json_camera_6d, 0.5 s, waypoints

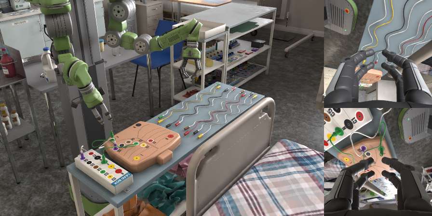R -241 43 1371, 35 76 56, -38 -43 82, 17, tips 18 -17 147, 18 16 147, -18 16 147, -18 -17 147. L 149 -170 1733, -7 98 17, 95 11 -28, 17, tips 18 16 147, 18 -16 146, -18 -16 147, -18 16 147. Base. Camera 855, -3 -88 -48
{"right": {"position": [-0.241, 0.043, 1.371], "rotation": [-0.860, 0.493, -0.134, -0.375, -0.432, 0.820], "gripper": 0.017, "thumb": [0.018, -0.017, 0.147], "index": [0.018, 0.016, 0.147], "middle": [-0.018, 0.016, 0.147], "ring": [-0.018, -0.017, 0.147]}, "left": {"position": [0.149, -0.170, 1.733], "rotation": [0.296, -0.139, 0.945, 0.953, 0.112, -0.282], "gripper": 0.017, "thumb": [0.018, 0.016, 0.147], "index": [0.018, -0.016, 0.146], "middle": [-0.018, -0.016, 0.147], "ring": [-0.018, 0.016, 0.147]}, "base": [0.000, 0.000, 0.000]}

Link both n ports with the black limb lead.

{"right": {"position": [-0.241, 0.042, 1.371], "rotation": [-0.860, 0.493, -0.134, -0.375, -0.432, 0.820], "gripper": 0.017, "thumb": [0.018, -0.016, 0.147], "index": [0.018, 0.017, 0.147], "middle": [-0.018, 0.016, 0.147], "ring": [-0.018, -0.017, 0.146]}, "left": {"position": [0.149, -0.171, 1.734], "rotation": [0.296, -0.138, 0.945, 0.953, 0.111, -0.282], "gripper": 0.017, "thumb": [0.018, 0.016, 0.147], "index": [0.018, -0.017, 0.146], "middle": [-0.018, -0.016, 0.147], "ring": [-0.018, 0.016, 0.147]}, "base": [0.023, 0.146, 0.000]}
